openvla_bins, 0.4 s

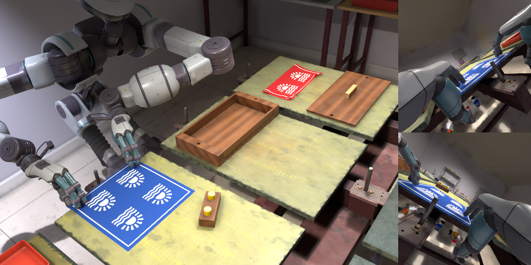R -391 213 1235, 51 85 17, 59 -20 -78, 90, tips 21 3 153, 30 113 155, 6 113 155. L -239 97 1373, 31 95 5, -32 5 95, 89, tips 21 -3 153, 30 -113 155, 6 -113 155. Base. Camera 863, -7 -81 -59

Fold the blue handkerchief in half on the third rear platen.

134 130 122 128 128 128 171 129 132 128 128 125 128 128 125 128 133 130 123 128 128 128 171 129 124 128 128 131 128 128 132 128 128 128 128
